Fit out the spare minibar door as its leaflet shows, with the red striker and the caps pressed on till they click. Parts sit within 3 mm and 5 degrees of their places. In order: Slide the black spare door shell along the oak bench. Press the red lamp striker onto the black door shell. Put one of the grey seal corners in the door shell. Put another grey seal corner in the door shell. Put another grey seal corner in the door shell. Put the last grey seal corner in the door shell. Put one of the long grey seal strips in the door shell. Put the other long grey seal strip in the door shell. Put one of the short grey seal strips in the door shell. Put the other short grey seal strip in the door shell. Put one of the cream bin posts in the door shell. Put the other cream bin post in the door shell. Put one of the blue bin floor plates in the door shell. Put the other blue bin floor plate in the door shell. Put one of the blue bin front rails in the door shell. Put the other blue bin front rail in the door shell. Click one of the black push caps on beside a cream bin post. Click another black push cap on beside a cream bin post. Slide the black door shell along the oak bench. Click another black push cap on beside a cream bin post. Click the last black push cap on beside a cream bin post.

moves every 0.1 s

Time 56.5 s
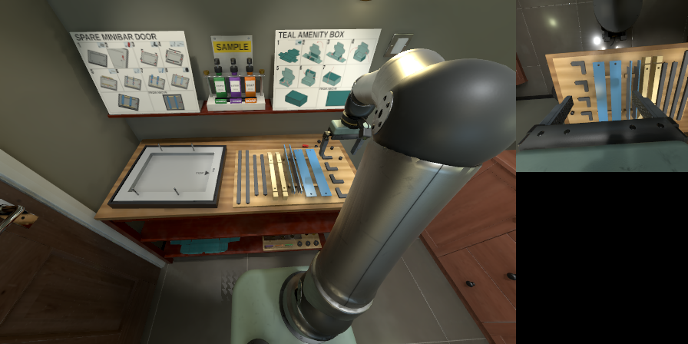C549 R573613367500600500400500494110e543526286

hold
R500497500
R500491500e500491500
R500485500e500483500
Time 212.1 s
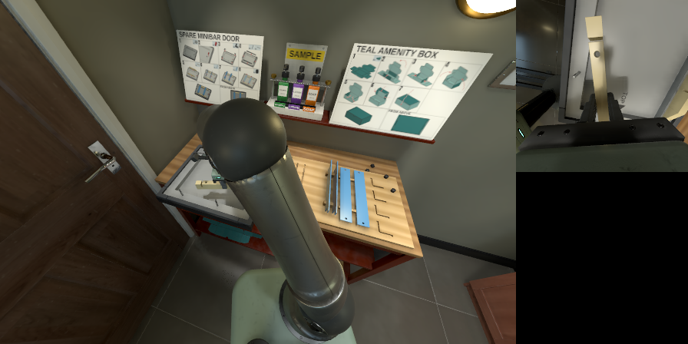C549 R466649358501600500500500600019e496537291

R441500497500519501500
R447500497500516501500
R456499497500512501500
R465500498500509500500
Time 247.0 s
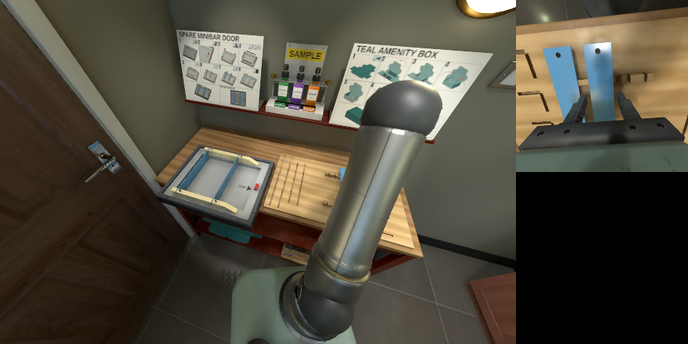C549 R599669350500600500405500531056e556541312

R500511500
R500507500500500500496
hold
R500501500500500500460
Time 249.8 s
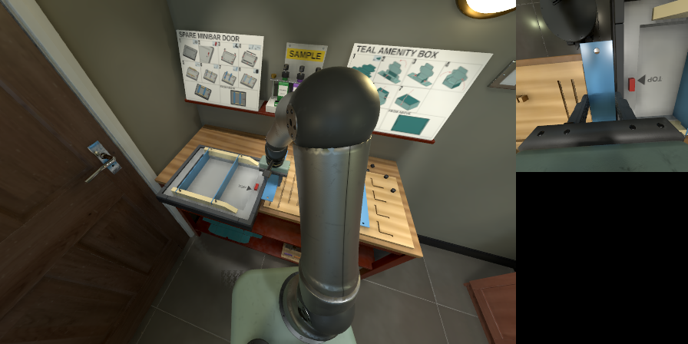C549 R513651363500600499405501531046e520531297

R438500509e472509505
R439500509
R439500509
R439500509
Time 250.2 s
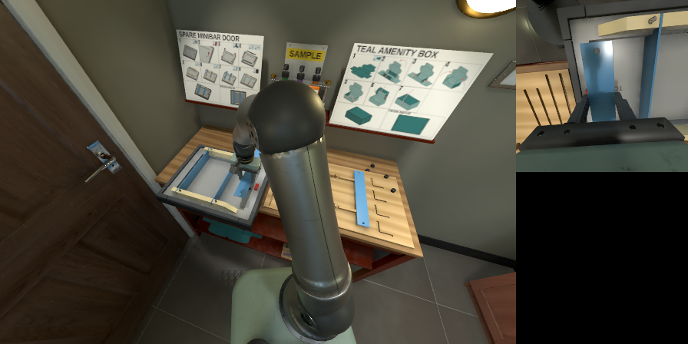C549 R485651367500600499405501531046e508536300

R438500509
R438500509
R439500509
R440501509
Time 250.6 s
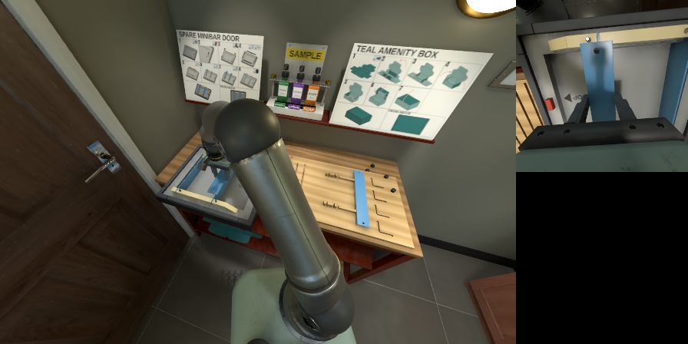C549 R458651371500600499405501531046e495544304

R445502508
R452503507
R461503506501501501500
R469504504
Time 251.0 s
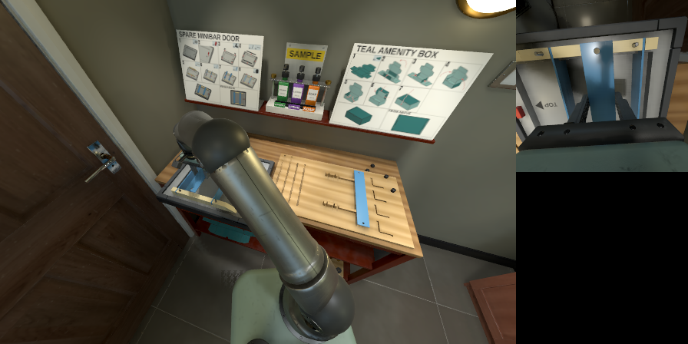C549 R436652374500600500405500531046e484554308

R478504503
R487505502
R494503501
hold
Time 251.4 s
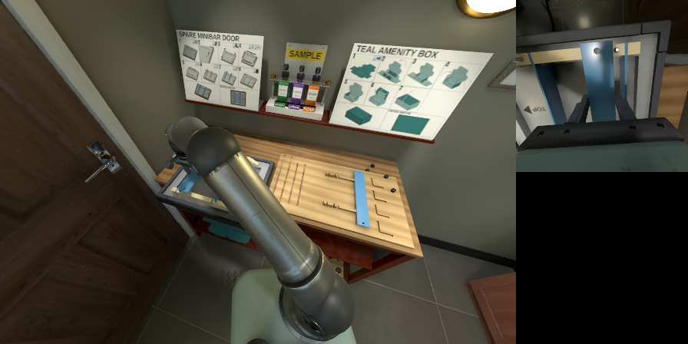C549 R429654375500600500405500532046e480559309

hold
hold
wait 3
R495500502
R489501504
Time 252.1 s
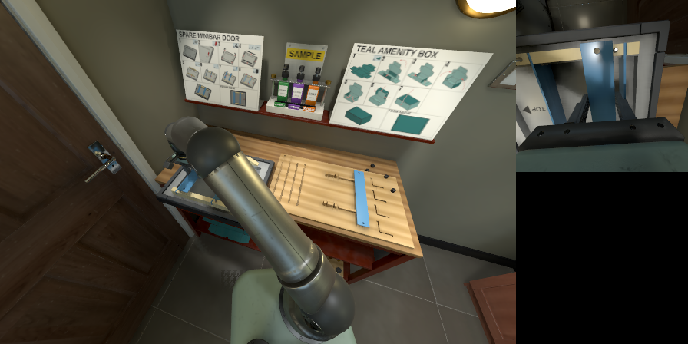C549 R428654375499600500405499532046e480560310

R485503505
R485504505
R489504504
R494504502
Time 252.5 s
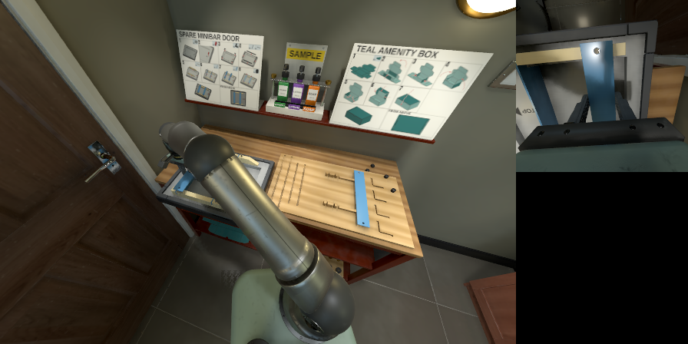C549 R422656377500600500405500532046e476565312

R497503501
hold
R500502500
R500503500
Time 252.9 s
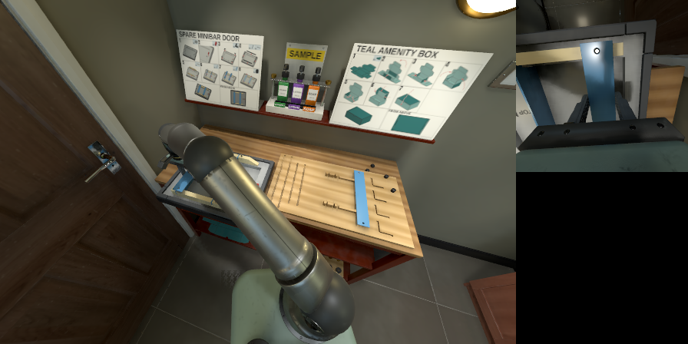C549 R422657377500600500405500532046e476566312

R500504500
R500504500
R500503500
hold
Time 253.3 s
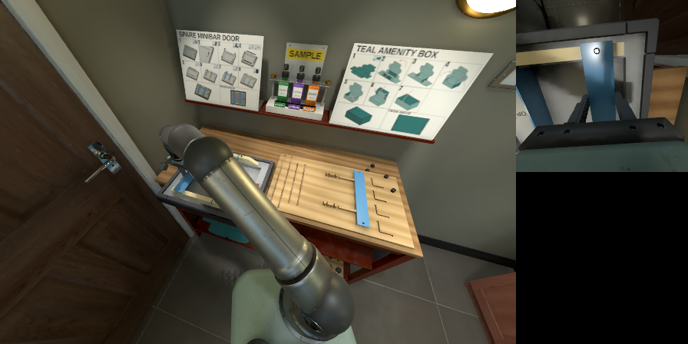C549 R422659377500600500405500532046e475567313

hold
hold
R500502500
R500505500
R500505500
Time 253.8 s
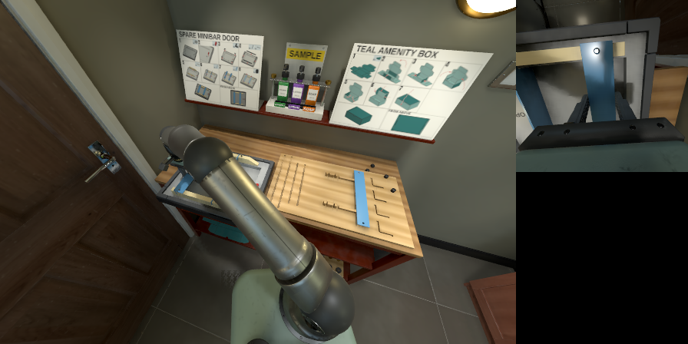C549 R422659377500600500405500532046e475567313

R500504500500500500510
R500502500500500500508
hold
hold
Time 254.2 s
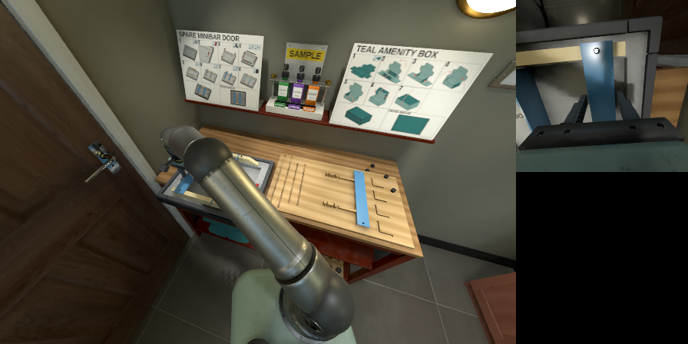C549 R422661377500600500405500532054e475568313

R501498500
R504490500
R511483499
R530485495
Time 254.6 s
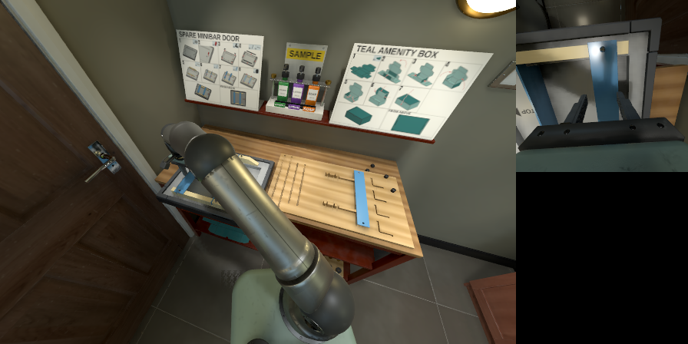C549 R426656377499600500405499532054e477564312

R549493492
R560497490
R563499489
R564499489
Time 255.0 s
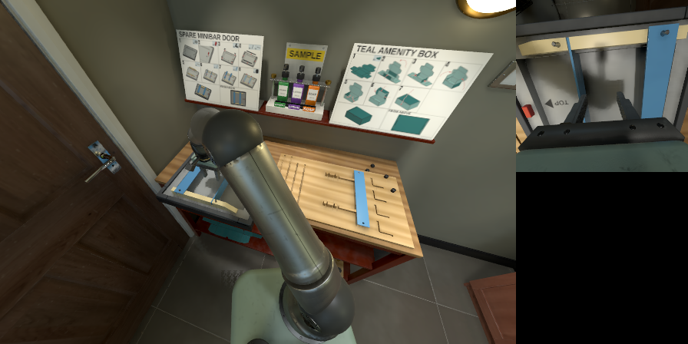C549 R452655372499600500405499532054e490549307

R564500489500500499503
R565500489
R565500489e527481490
R565500490
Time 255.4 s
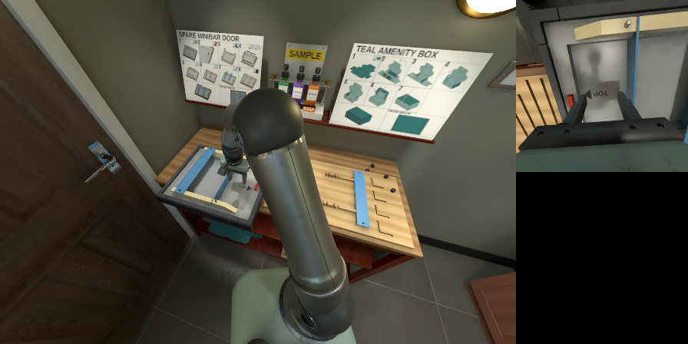C549 R481655367500600500405499532057e504539302

R564500489
R565500489
R564500489
R564500490
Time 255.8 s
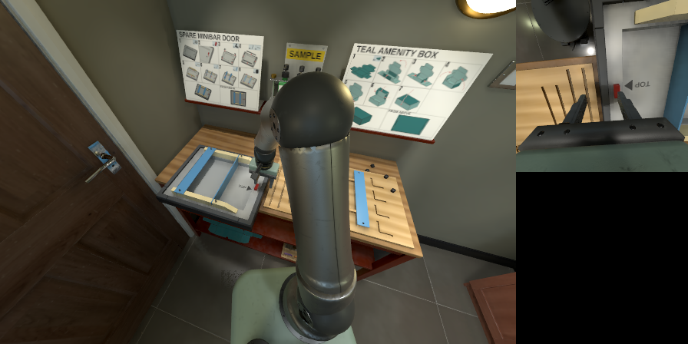C549 R510655362500600500405500531057e517533299

R565500490
R564500489
R564500489
R564500489
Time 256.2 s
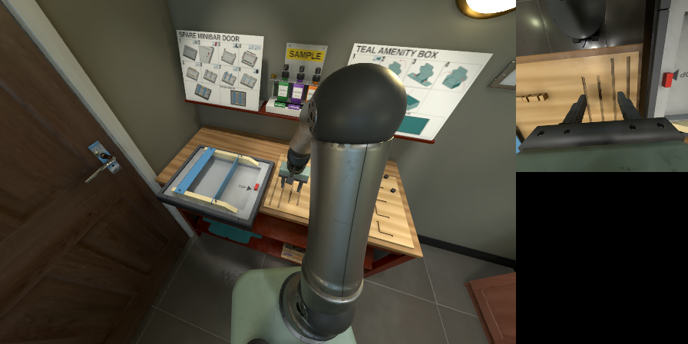C549 R535655358500600500405499531057e528530297

R564500490
R564500489
R565500489
R565500490500499500500
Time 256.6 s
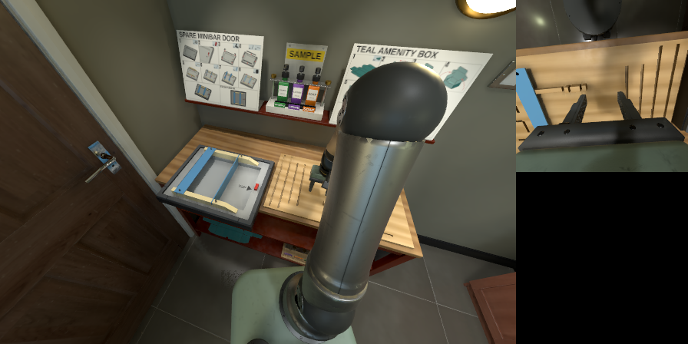C549 R568655353499600500405499531057e538530297

R564501490
R564503489
R563504489
R559506490
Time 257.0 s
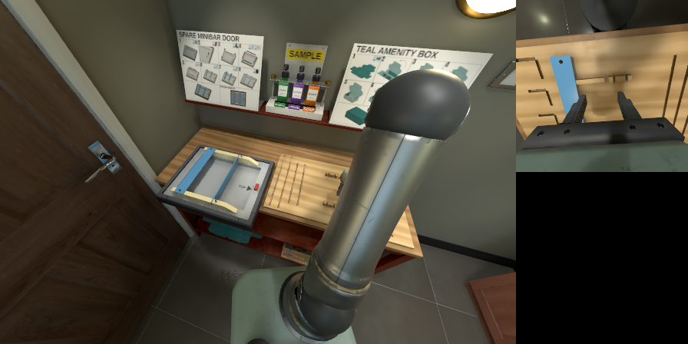C549 R593656349499600500405499531057e550533301

R552508491
R542510493e519513514
R531512495e515512513
R519512498e513509509
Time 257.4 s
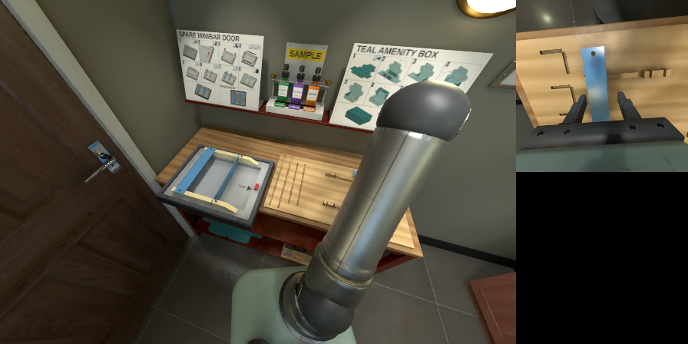C549 R613661345499600500405499531057e560539307

R510511499e509506506
R503507500e504503503
hold
hold
hold
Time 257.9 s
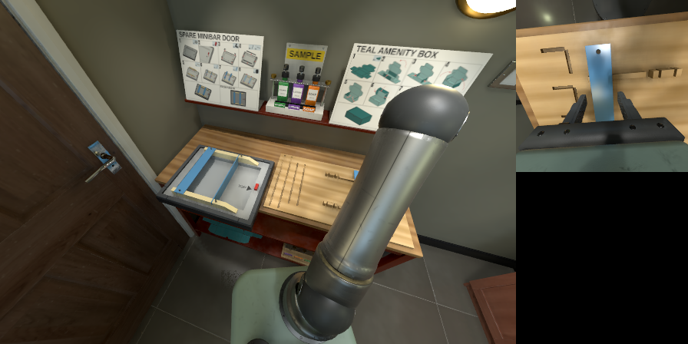C549 R615664345500600500405499531057e563540309

hold
R500508500
R500517500
R500519500
